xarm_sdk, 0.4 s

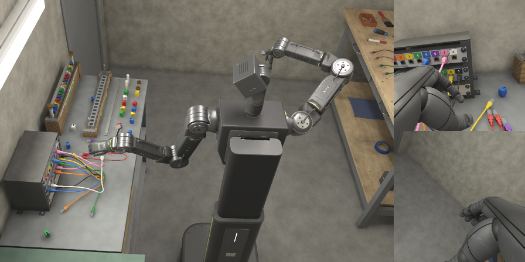R 544 -160 354, 0 0 -100, 100 0 0, 81, tips 13 -10 103, 18 89 104, 3 90 105, -11 90 102, -24 88 86. L 117 663 151, 51 31 -80, 32 -93 -16, 10, tips 12 -23 104, 13 -56 105, 5 -37 63, -8 -33 56, -18 -33 50. Base. Camera -1159 343 1588, 70 -7 -71, -2 -100 8
right.set_servo_cartesian([544.0, -159.8, 353.9, -179.9, 0.0, 89.9])
right.set_gripper_position(850)
right.move_thumb(12.5, -10.3, 103.3)
right.move_index(17.8, 89.0, 104.3)
right.move_middle(3.3, 89.6, 105.3)
right.move_ring(-10.6, 89.9, 102.2)
right.move_little(-23.7, 87.8, 85.8)
left.set_servo_cartesian([117.2, 663.0, 150.9, -168.6, -34.9, 12.1])
left.set_gripper_position(110)
left.move_thumb(12.2, -23.1, 104.3)
left.move_index(12.9, -55.5, 105.2)
left.move_middle(5.4, -36.8, 62.5)
left.move_ring(-8.4, -33.5, 55.7)
left.move_little(-17.7, -32.7, 49.9)
base.move(0.0, 0.0, 0.0)

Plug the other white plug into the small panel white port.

right.set_servo_cartesian([544.8, -159.8, 353.4, -179.9, 0.1, 89.9])
left.set_servo_cartesian([146.0, 640.6, 63.0, -167.9, -31.9, -0.9])
left.set_gripper_position(112)
left.move_thumb(12.0, -23.0, 104.3)
left.move_index(12.5, -55.6, 105.2)
left.move_middle(5.4, -36.8, 62.7)
left.move_ring(-8.4, -33.4, 55.7)
left.move_little(-18.3, -32.8, 49.3)
base.move(0.0, -0.1, 0.0)
